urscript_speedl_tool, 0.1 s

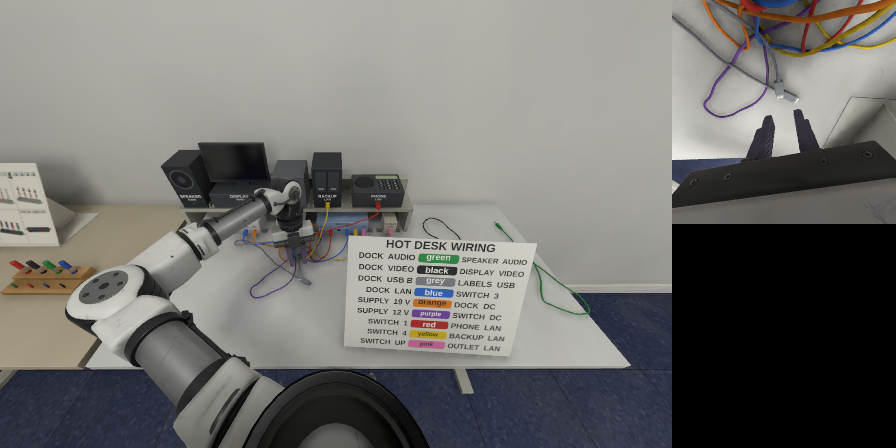R -115 543 420, 6 97 -24, 97 0 26, 28. Base. Head 0 43. Camera 638, 0 68 73, 100 0 0

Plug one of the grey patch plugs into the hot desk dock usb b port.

speedl(in_tool([0.026, -0.008, 0.067, 0.09, -0.02, 0.38]), a=5)
rq_move(190)
set_base([0.000, 0.000, 0.00])
set_head([0.00, 0.00])
